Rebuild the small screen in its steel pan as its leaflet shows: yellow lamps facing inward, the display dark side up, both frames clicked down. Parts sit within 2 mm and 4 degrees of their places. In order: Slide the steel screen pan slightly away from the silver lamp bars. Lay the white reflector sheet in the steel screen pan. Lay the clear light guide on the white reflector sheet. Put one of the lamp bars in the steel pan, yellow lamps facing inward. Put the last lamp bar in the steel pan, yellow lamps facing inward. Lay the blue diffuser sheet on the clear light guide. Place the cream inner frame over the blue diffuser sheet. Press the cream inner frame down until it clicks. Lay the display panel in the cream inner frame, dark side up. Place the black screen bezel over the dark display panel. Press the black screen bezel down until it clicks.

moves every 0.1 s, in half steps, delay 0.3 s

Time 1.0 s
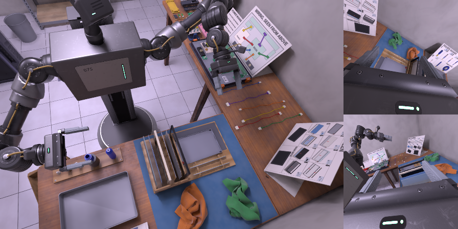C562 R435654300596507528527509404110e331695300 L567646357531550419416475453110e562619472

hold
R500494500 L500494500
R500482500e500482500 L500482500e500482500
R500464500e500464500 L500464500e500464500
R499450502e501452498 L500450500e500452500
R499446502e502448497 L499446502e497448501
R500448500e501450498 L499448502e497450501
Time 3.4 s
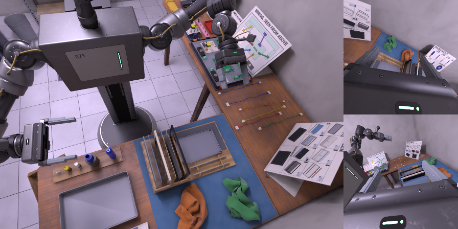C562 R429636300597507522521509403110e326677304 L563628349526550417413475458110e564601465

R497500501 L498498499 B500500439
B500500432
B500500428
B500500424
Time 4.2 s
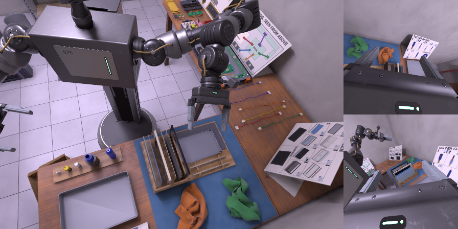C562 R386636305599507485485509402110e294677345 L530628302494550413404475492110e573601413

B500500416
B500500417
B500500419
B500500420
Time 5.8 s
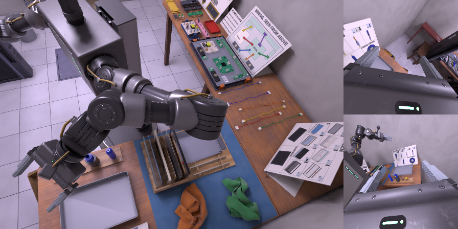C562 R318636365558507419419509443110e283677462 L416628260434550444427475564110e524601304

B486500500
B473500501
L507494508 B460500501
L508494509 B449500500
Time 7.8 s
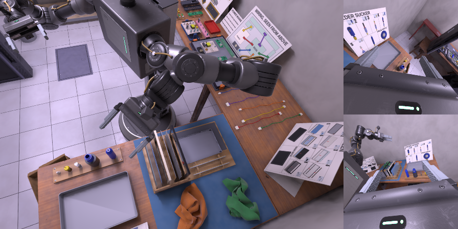C562 R365636395561507421421509440110e327677494 L466628294436550442425475561110e570601339

R501500498 L500498500 B500500564
L503498502 B500500569
B500500575
B500500578
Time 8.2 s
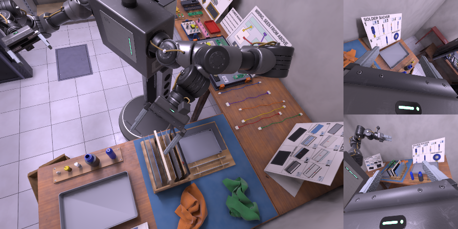C562 R374636380572507431431509428110e322677473 L490628295446550432416475549110e585600357

B500500580
B500500582
B500500585
B500500584
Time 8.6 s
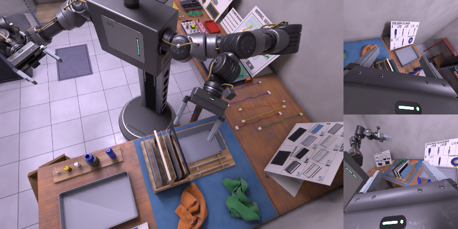C562 R393636361586507449449509415110e321677441 L524628304462550422408475529110e602601384

B500500582
B500500580
B500500577
B500500574
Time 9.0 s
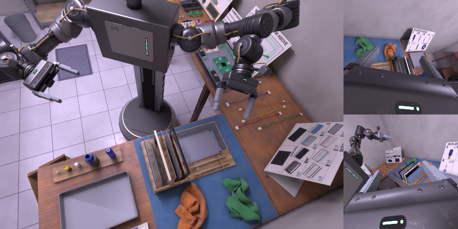C562 R417636345596507472471509405110e327677405 L558628323482550415403475505110e614601419

B500500570
B500500564
B500500556
B500500550
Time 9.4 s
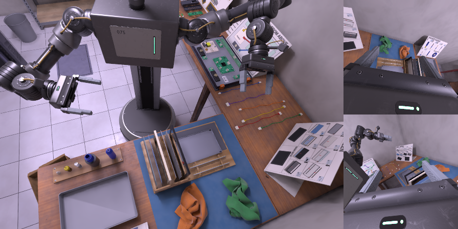C562 R442636337600507494494509401110e341677374 L584628347502550413405475483110e617601454

B500500542
R496500500 B500500534
L498500499 B500500525
B500500516
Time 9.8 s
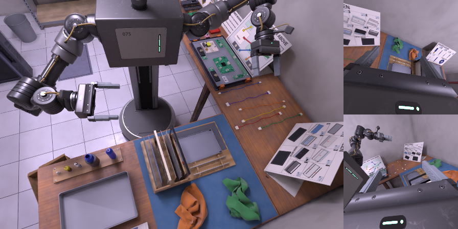C562 R460636334599507511510509401110e356677354 L600628367516550415409475468110e614601480

L498500496e507504492 B500500508
hold
R498500499
hold
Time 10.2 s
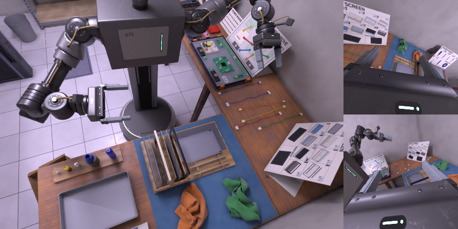C562 R468636334598507517516509402110e364677345 L605628376522550416411475462110e611601491

hold
hold
R501506494501504503460 L500512496503504499460
R504512484502508508460 L500528488504510500460
R510524471504516514460 L500552479509520501460
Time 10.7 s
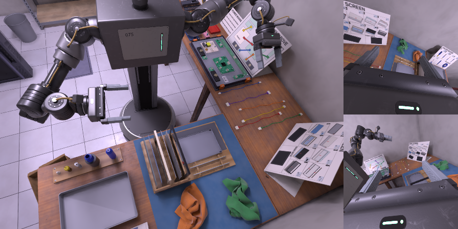C562 R468636334598507517517509402110e364677345 L604628376522550416411475462110e612601491

R516534461503522518460 L501570470514526499500
R516542452505528524460 L498586467517532498500
R510546446506530526460 L495590465517534498500
R502548444506530526466 L488588465514536499500
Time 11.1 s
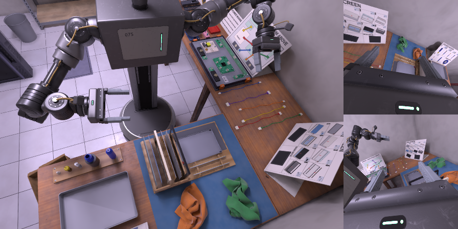C562 R468639331599512512511511401084e364676344 L604633374516552416409476467110e615606489

R498550443506530526500 L482586467514536496460
R493552443506530526500e494462487 L477584468511536497460
R487552442506530526500e488456489 L472582468509536496460
R480554447506530526500e482452492 L470582471507536495460
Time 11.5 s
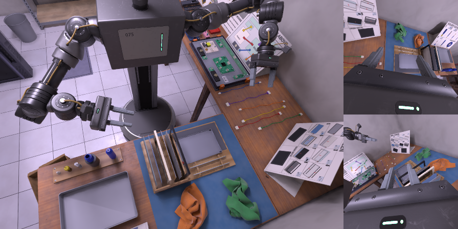C562 R470648320596528493489515402027e365671341 L603651367497562421403480488083e621616480

R474556453506530526500e486456492 L465578473506538494463
R469558462506530526500e483452493 L461576475506538494500
R465558468506528526500e482450495 L460574477506536494500
R457558478506530526500e481446496 L459574479503538495500
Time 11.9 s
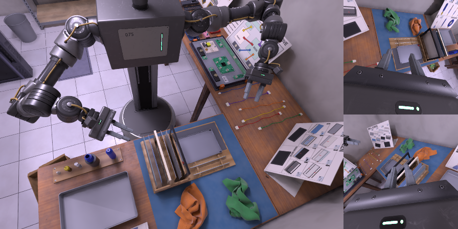C562 R468658309586545476466516407021e363664339 L598668361480567429402483511040e626625470

R452556487506530526500e486446497 L460570482501538494500
R449556501506528526500e486444497 L455570486501538494500
R446556510504528525500e493444496 L454568488501538494500
R450550515505524524500e497450494 L456568489501538494500
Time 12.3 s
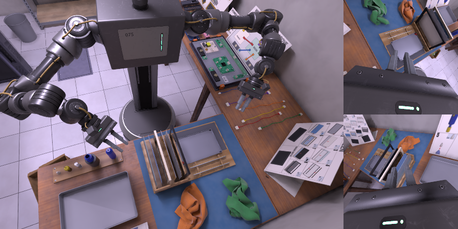C562 R461670302570561462445511417021e359654338 L590683356465570438408486537017e629636459

R457538515503520518500e503458495 L457564491500536493500
R469526510504514514500e501468494 L456562493497536494500
R480518507502510508500e505478496 L456562496497538494500
R491508504 L459560499498538492500
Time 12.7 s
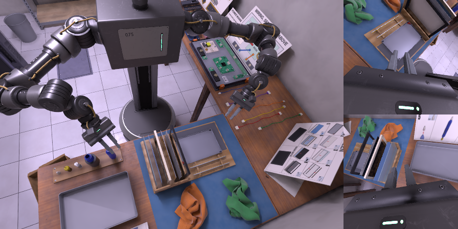C562 R451681304550573453429503429021e357643338 L581697353453573450421490560017e629647448

L461556500498538492500
L461556503497538494500
L461556503497536494500
L467558504497532494500
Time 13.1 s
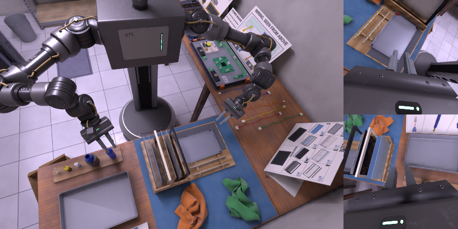C562 R446685305542576451424500435021e357639337 L572710352444574462439494579017e626657438

L476558502496526495500
L487550502498514496500
L495540501
L499522502500500500500
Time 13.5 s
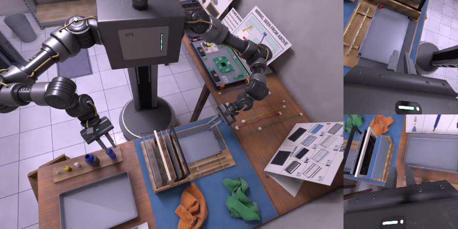C562 R446685305542576451424500435021e357639337 L565721353440576475461499592017e623664429

L499510502
hold
hold
hold
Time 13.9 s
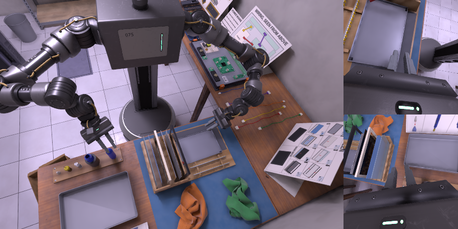C562 R446685305542576451424500435021e358639337 L563730353439576478467500594017e621668427

L497504498
L493510496
L485520494
L480526491
L477528492
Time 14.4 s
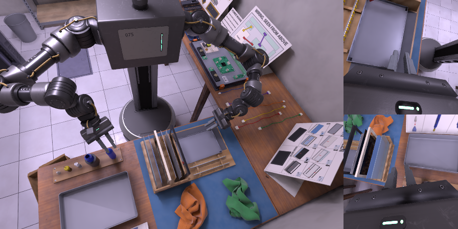C562 R446685305542576451424500435021e358639337 L562730353439576478467500594017e621668427

L479528493
L482524495
L484520496
L490512497
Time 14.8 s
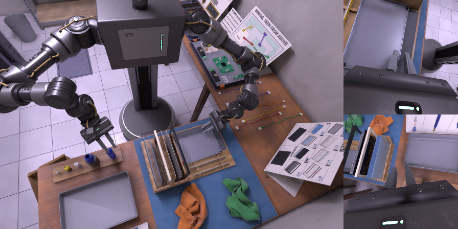C562 R446685305542576451424500435021e358639337 L559736351439576478467500594017e619672424

L495508497
hold
hold
hold
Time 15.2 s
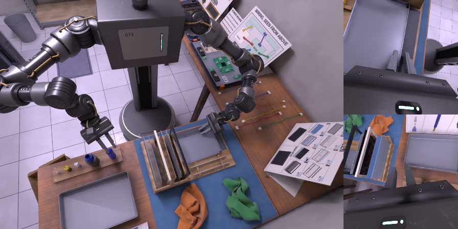C562 R446685305542576451424500435021e358639337 L556739350439576478467500594017e617675423

L500500500500500500483
hold
hold
hold
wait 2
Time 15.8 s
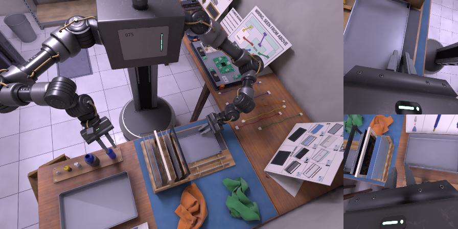C562 R446685305542576451424500435021e358639337 L556740350439576478467500594012e617675423

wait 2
L499498502
L501498503
L500498507
L503500511
L504500516
L507498520
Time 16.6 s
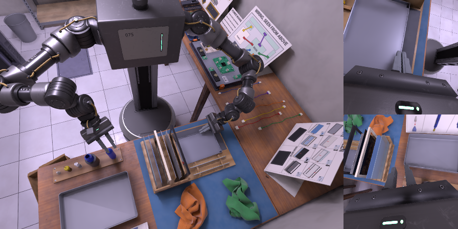C562 R446685305542576451424500435021e357639337 L556739351439576478466500594001e617675423

L507498520
L506498517
L504498516
L504500514
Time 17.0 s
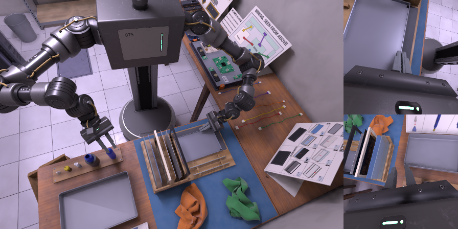C562 R446685305542576451424500435021e357639337 L557739354439576478466500594001e618674425

L503500511
L502500508
hold
hold
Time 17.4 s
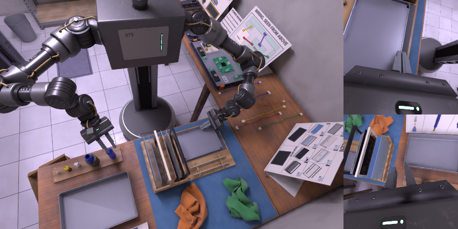C562 R446685305542576451424500435021e358639337 L558739357439576478466500594001e619673428

hold
hold
L502498501
hold
hold
hold
L500498500500500500514
L500498500500500500511
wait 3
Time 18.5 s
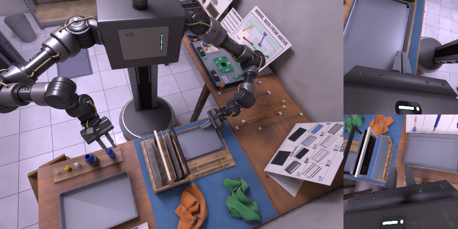C562 R446685305542576451424500435021e358639337 L558739357439576478467500594001e620673429

hold
hold
L499498502
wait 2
L500490500
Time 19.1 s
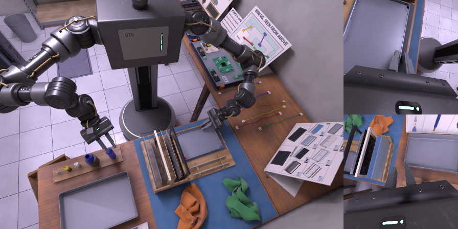C562 R446685305542576451424500435021e358639337 L558739357439576478467500594012e620673429

L500472500
L495452497501494498500
L486440492501484498500
L477434487503474499500
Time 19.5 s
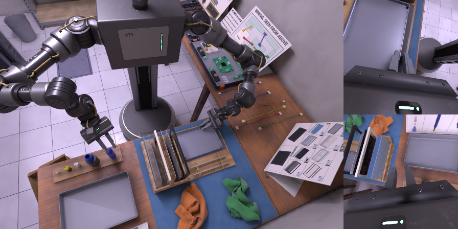C562 R446685305542576451424500435021e358639337 L558738358439576478467500594012e620672429

L470430483503466499500
L468430479503462499500
L465432480503460499500
L465432480504460500500
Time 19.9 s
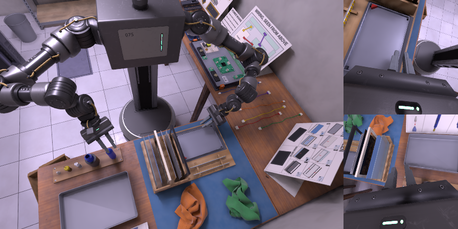C562 R446685305542576451424500435021e358639337 L556727356442577473457500591012e622669430

L465432480505460499500
L464436479505460499500e486474423
L460442477504460498500e482456407
L457448478504460498500e475438391
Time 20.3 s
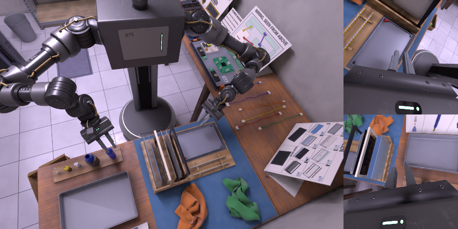C562 R446685305542576451424500435021e358639337 L549714352452578460435498576012e622666425

L455454479505460499500e462420377
L450460478505458499500e442408363
L446464478505460499500e420386362
Re500500500 L440470475504460498500e398362363
